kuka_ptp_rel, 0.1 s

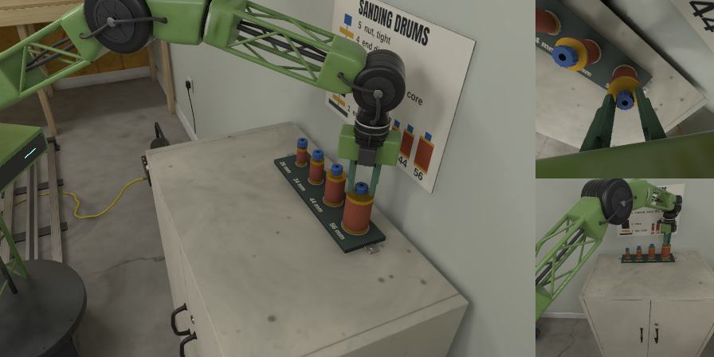R joints 4 57 49 0 74 91, 1119 -74 105, 0 0 -100, 100 -9 0, 32. Torso joints 618. Base. Camera 1049 -810 656, -13 80 -59, 99 17 1

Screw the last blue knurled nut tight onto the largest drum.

PTP_REL {A1 0.02, A2 0.03, A3 -0.03, A4 0.01, A5 0.01, A6 -9.20}
